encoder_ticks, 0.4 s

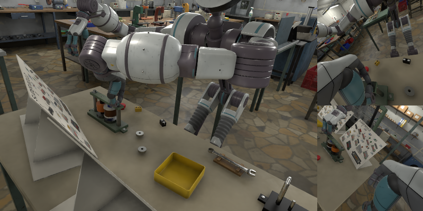R joints 17 77 41 115 90 -81 -1, 574 -530 205, 1 0 -100, 94 35 1, 51, tips 21 22 153, 30 93 155, 6 94 154. L joints 129 19 -96 80 132 -86 -87, 691 -73 112, 1 2 -100, 82 57 2, 0, tips 24 -45 133, 27 -72 136, 9 -54 81. Torso joints 352. Base. Camera 1152 532 514, -67 -57 -47, -67 74 7
2242,2929,2518,3359,3073,1132,2032,51,21,22,153,30,93,155,6,94,154,3516,2268,959,2962,3551,1074,1059,0,24,-45,133,27,-72,136,9,-54,81,352,0,0,2048

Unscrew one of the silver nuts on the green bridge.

2240,2928,2515,3359,3071,1133,2031,51,21,22,153,30,93,155,6,94,154,3576,2394,880,3155,3445,1454,1571,0,25,-49,131,28,-67,132,9,-56,78,354,0,0,2048
